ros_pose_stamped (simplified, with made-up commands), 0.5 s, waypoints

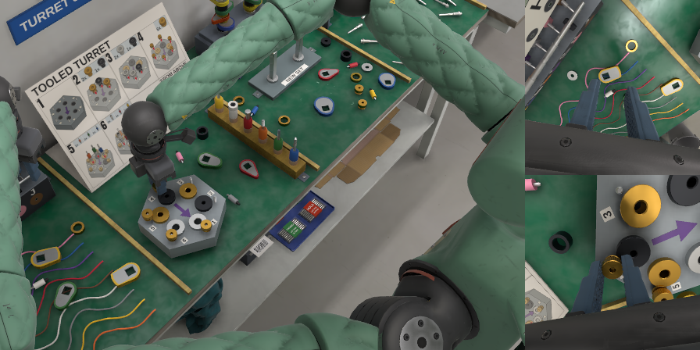R 689 290 81, 0 0 -100, -99 10 0, 22. L 785 512 232, 0 0 -100, -82 -57 0, 29. Base. Camera -23 643 1198, 42 -40 -82, -67 -74 2
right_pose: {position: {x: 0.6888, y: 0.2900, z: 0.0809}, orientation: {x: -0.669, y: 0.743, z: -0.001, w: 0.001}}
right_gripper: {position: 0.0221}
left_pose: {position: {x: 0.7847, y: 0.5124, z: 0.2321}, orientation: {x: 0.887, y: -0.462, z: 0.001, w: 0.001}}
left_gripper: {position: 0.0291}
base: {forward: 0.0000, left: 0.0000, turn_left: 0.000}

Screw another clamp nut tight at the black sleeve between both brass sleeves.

right_pose: {position: {x: 0.6888, y: 0.2912, z: 0.0804}, orientation: {x: -0.175, y: 0.985, z: -0.002, w: -0.001}}
right_gripper: {position: 0.0000}
left_pose: {position: {x: 0.7849, y: 0.5124, z: 0.2315}, orientation: {x: 0.887, y: -0.462, z: 0.001, w: 0.001}}
base: {forward: 0.0001, left: 0.0000, turn_left: 0.000}
